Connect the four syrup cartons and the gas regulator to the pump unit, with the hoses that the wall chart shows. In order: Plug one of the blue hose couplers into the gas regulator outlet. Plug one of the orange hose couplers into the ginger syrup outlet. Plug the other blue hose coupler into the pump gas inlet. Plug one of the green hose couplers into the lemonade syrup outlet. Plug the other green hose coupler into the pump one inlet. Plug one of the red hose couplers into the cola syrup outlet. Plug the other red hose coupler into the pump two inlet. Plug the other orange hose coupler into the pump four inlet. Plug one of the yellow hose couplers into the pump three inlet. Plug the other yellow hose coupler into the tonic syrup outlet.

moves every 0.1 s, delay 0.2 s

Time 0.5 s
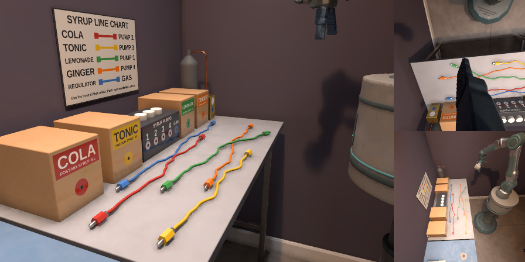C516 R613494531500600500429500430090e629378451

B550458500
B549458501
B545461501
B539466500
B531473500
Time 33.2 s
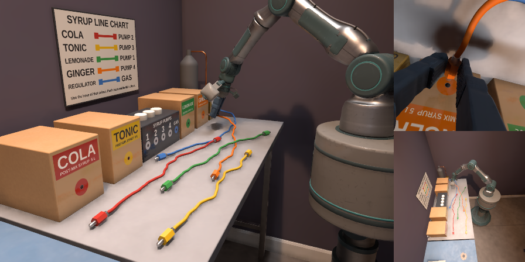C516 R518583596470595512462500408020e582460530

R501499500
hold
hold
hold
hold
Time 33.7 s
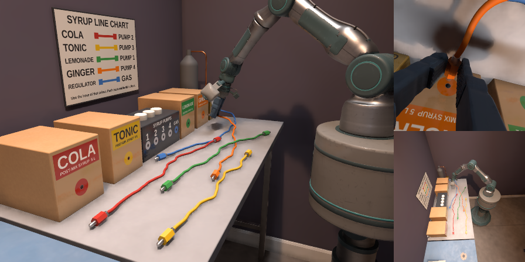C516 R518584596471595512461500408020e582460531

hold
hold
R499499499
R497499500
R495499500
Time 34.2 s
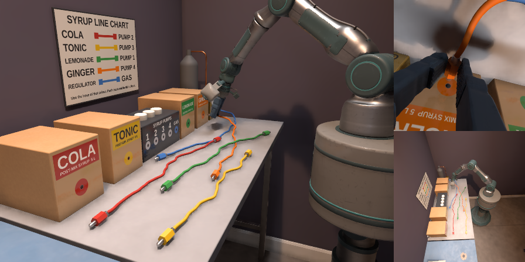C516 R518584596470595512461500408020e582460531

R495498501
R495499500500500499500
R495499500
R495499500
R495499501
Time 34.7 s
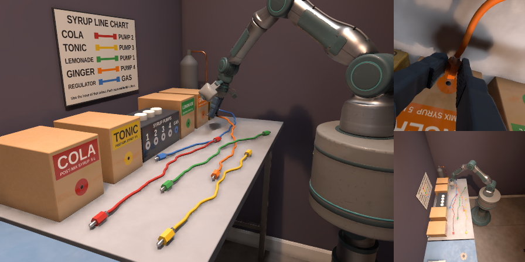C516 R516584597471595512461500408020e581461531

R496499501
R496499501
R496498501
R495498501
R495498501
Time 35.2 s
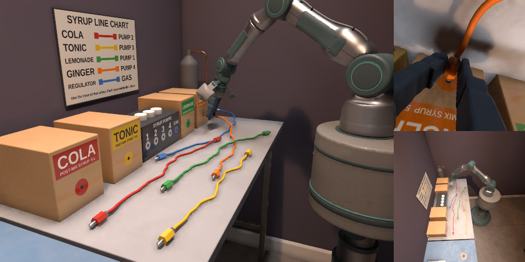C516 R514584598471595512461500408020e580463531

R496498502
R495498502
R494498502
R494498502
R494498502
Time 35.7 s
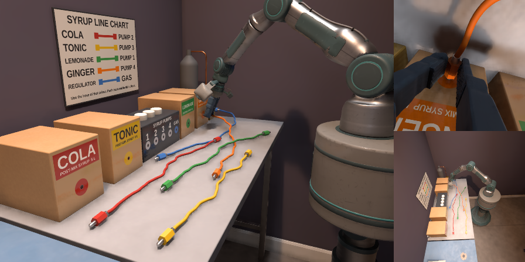C516 R512584598472595512461500408019e578464531

R493498503
R492498504501500501500
hold
R494498503
hold
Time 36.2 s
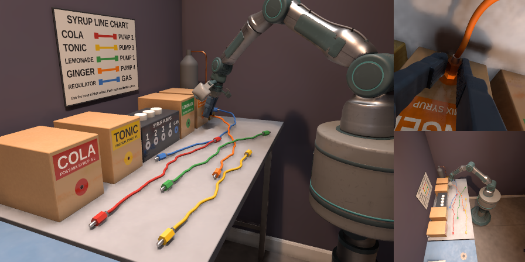C516 R510584599472595512461500408019e577466532

hold
R498498501
R501498499501500500515
R501498499500500500508
hold
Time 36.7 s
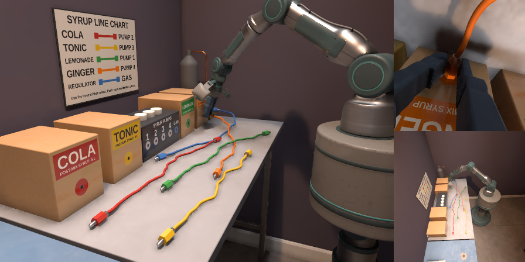C516 R510584599472595512461500408020e577466532

hold
R502497499
R503491497
R503484493
R499483479
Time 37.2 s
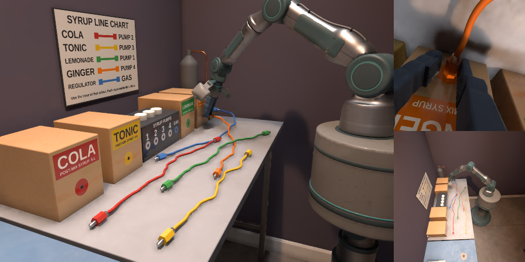C516 R509584599472595512461500408028e577466532

R494487464
R489492451501496500500
R488495445501492500500
R487498442500487499500
R487498442500483499500
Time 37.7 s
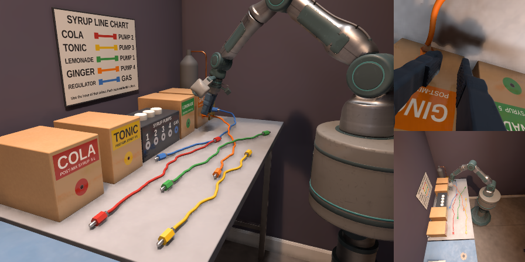C516 R507578584471595512464501407028e578457524

R486499442501481499500
R487499442501480500500
R486500443500480500500
R486500444500481500500
R485500443500481500500
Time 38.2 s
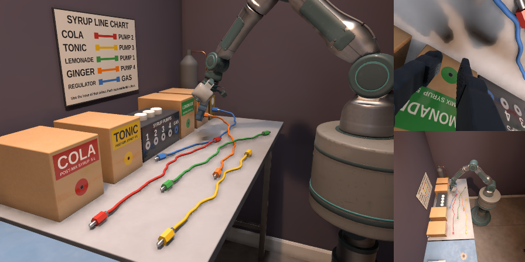C516 R500578555470595505494503400028e575449511

R485500443500481500500
R485501444500481500500
R485502444500481501500
R484502444500481501500
R483502444500481501500
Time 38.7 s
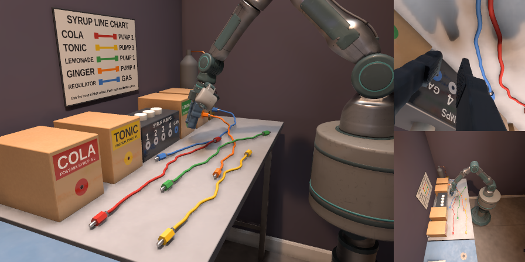C516 R492579526470595496527505404028e570447499

R481503445500481500500
R480504446500481500500
R477505448500480501500
R475506452500481501500
R476507466500482501500
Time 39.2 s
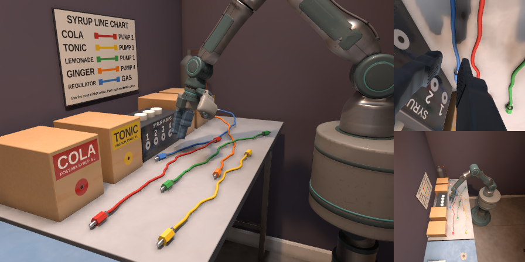C516 R482581498473595488557506418028e563448488

R479507481500485501500
R487504494500491501500
hold
hold
R502497500499500501500
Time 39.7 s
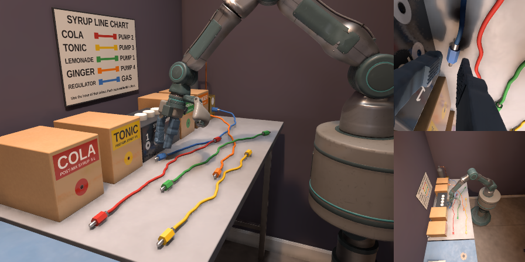C516 R472585486476595482575507435028e555455483

hold
hold
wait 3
R502499501
hold
hold
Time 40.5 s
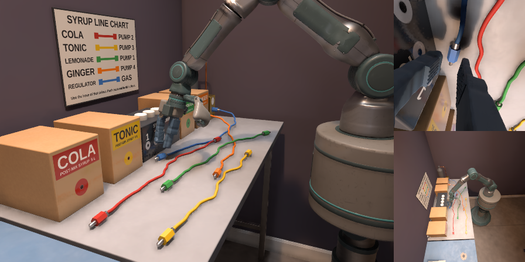C516 R472584485475595481576507435028e555455483

R501498500
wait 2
R499506499500499500500
R497513498500498500500
R497518498
R499516499
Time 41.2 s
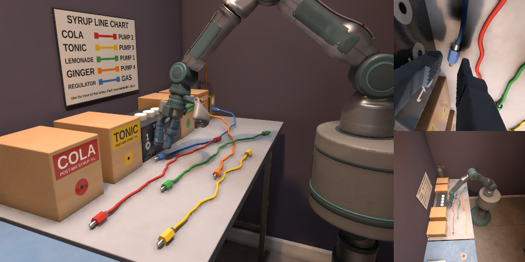C516 R472586486475595481576507435028e555456483

R502514500
R502510500
R502506500
R501502500
hold
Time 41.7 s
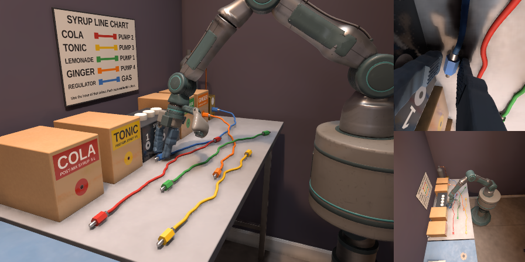C516 R471594485476595481577507436028e551461484

hold
R502498500500500501472
hold
hold
R501499500
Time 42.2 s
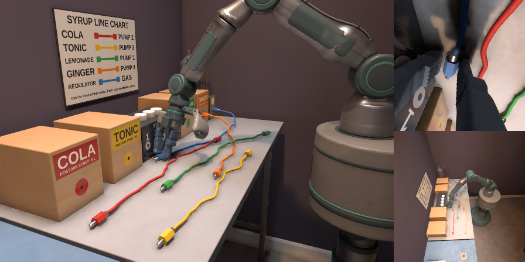C516 R471594485475595481577507436028e550462484

hold
hold
R501497500
R501490500
R501480500
R502471500
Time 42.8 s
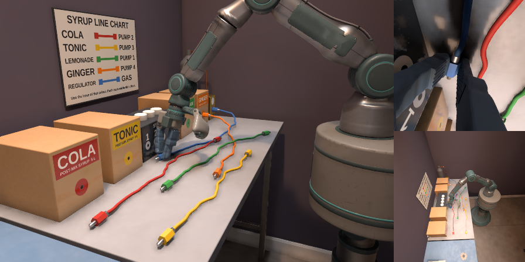C516 R471594485475595481577507436017e550462484

R502468500
R502477500
hold
hold
hold
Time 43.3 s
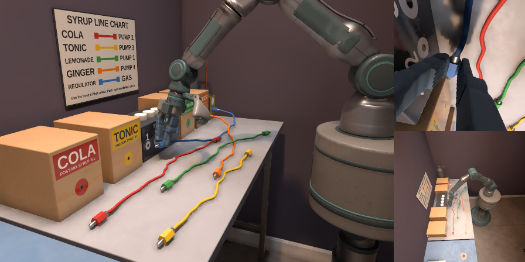C516 R471583485475595481577507436017e555455483

hold
R506494505
R510490512500502500500
R516490520500512499500
R520493525499522498500
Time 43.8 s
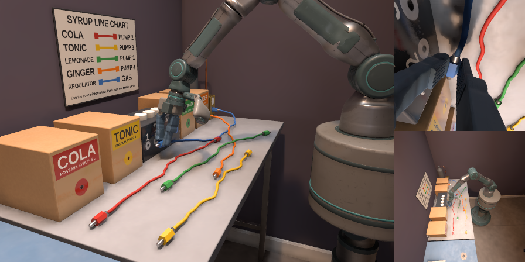C516 R472582486475595481576507436017e556455483

R521495528499528499500
R520497529499530499500
R520498530499530499500
R519499529499530499500
R519499530499530499500
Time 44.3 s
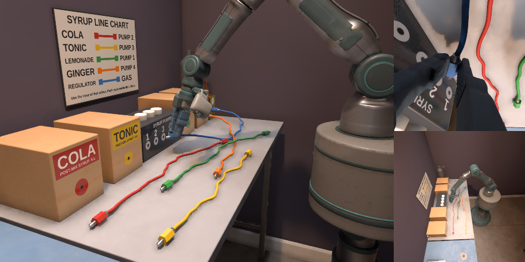C516 R481579500470595490544505410017e562448486

R518500530499529499500
R516500531499529500500
R515501531499530500500
R510503532499530500500
R506504532499528500500
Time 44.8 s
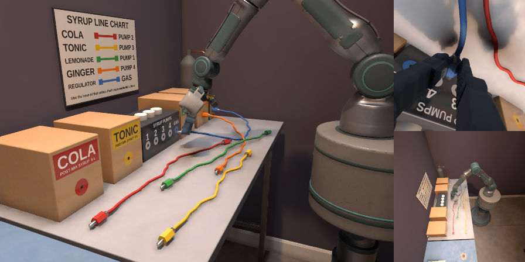C516 R489580515470595504493502400017e567446490

R499504525499518500500
R495504516500508500500
R495502508
hold
hold
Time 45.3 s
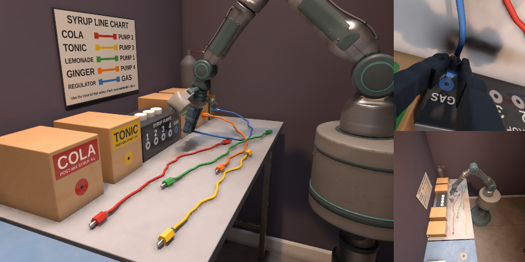C516 R489583528473596512462500408017e565449494

R502498499
hold
hold
hold
R500498500
R498498501
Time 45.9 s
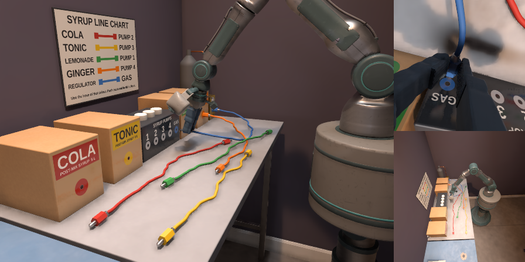C516 R489583528473596512462501408017e565449495

R497499501
R497499501500500501500
R497498501
R497498501
R497498502
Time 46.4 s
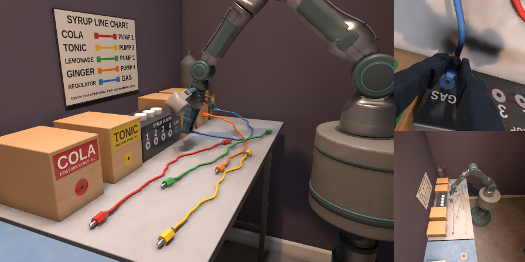C516 R487583528472595512462500408017e564450495

R496498502
R496498502
R496499502
R496499502
R496498502
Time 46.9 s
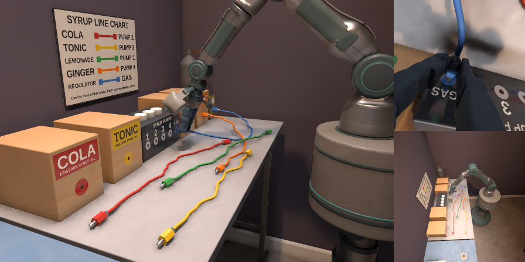C516 R485583529472595512462500408017e563451495

R496498502
R495498502
R494498503
R495498503
R494498503
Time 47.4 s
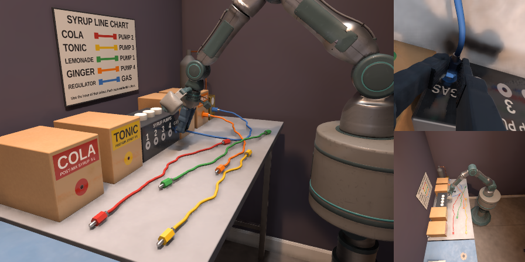C516 R483583530473595512462500408017e562452496

R493498503
R492498503
R493498503
hold
hold
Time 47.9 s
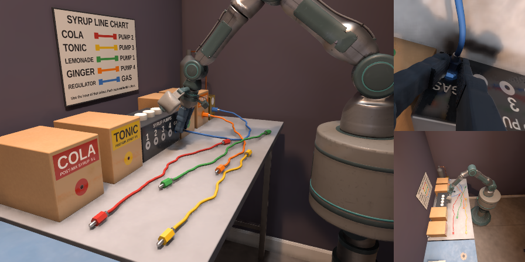C516 R481583531473596511462500408017e561454496

R498498501
R501498500500500501515
R502498499500500500508
hold
hold
R502497500
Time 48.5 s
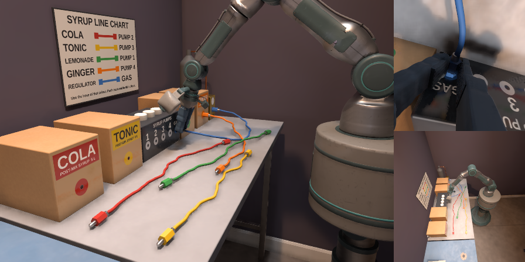C516 R481583531473596511462500408022e561453496

R503491498
R507485498
R518483502
R532487510499502500505
R543492516499514501500
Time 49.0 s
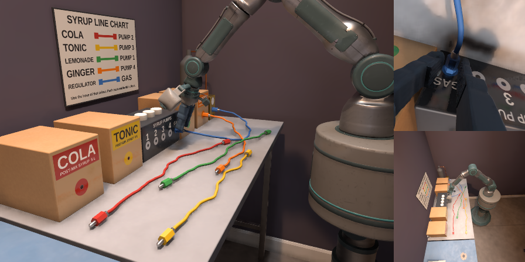C516 R482579530473596512462500408025e563451495

R549496518499526501500
R551498518499533501500
R551499519499535501500
R551499519499535501500
R551500519499535501500
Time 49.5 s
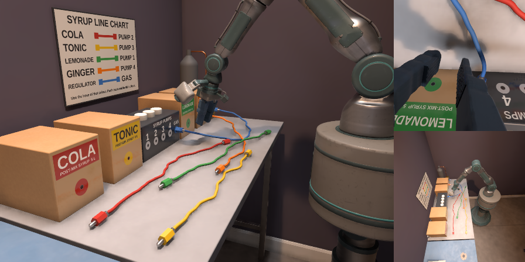C516 R505577538477595519432498427030e573443497

R552501519500535501500
R552502519500535501500
R552502519500535501500
R552502519500535501500
R552502519501535500500
